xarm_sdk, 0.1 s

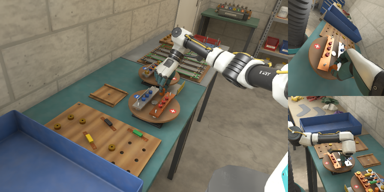R 360 -596 87, 4 3 -100, 39 92 4, 7, tips 16 32 124, 16 62 126, 7 45 63, -10 42 56, -22 42 51. Base. Camera 252 235 598, 19 -81 -56, -95 -30 12
arm.set_servo_cartesian([359.9, -596.0, 86.5, 177.6, 1.3, 157.2])
arm.set_gripper_position(61)
arm.move_thumb(15.6, 31.6, 123.9)
arm.move_index(15.8, 62.2, 125.6)
arm.move_middle(6.9, 44.7, 63.0)
arm.move_ring(-10.0, 42.4, 56.0)
arm.move_little(-21.8, 41.9, 51.1)
base.move(0.0, 0.0, 0.0)

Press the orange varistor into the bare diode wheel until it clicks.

arm.set_servo_cartesian([360.1, -596.3, 81.4, 177.6, 1.4, 157.2])
arm.set_gripper_position(0)
arm.move_thumb(16.9, 43.1, 120.4)
arm.move_index(16.7, 50.8, 121.9)
arm.move_middle(6.8, 44.2, 63.4)
arm.move_ring(-10.5, 42.0, 56.5)
arm.move_little(-21.2, 41.1, 51.4)
